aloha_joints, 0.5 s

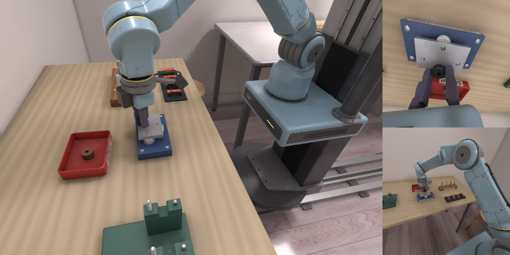R joints -15 44 14 78 -31 70 -10, 612 236 67, 0 0 -100, -38 93 0, 24. Torso joints 412. Base. Camera 609 643 384, -20 -74 -64, -97 23 4
[-0.262, 0.761, 0.250, 1.368, -0.541, 1.221, -0.173, 0.34, 0.412, 0.000, 0.000, 0.000]

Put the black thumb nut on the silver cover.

[-0.394, 0.779, -0.001, 1.306, -0.345, 1.248, 0.791, 0.20, 0.411, 0.000, 0.000, 0.000]
